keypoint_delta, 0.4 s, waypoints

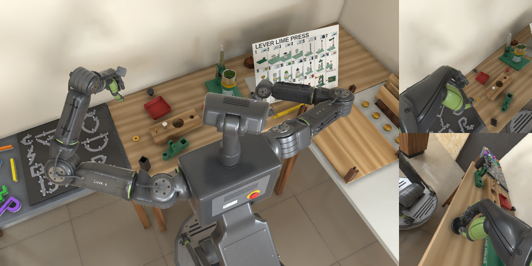R 144 1276 890, -1 100 1, -94 0 -35, 10, tips 15 33 125, 24 59 126, 6 57 126, -10 40 65, -21 39 59. L -294 897 775, 25 97 5, 15 1 -99, 35, tips 16 -21 125, 21 -72 125, 5 -72 125, -13 -72 122, -27 -75 109. Base. Camera 1309, -2 83 56, 100 3 0

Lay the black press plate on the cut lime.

R498452508491499496510499503t501515496i498491497m500495497r500500496l501500497 L500500500501500496499500505t500500500i500499500m500500500r500500500l500500500 B500500500
